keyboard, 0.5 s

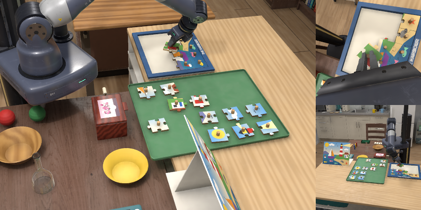R 91 925 1440, -37 86 36, 70 0 71, 11. Base. Camera 1011, 2 66 75, 100 -3 0

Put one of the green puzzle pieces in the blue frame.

> d6 f5 w69 e38 x11
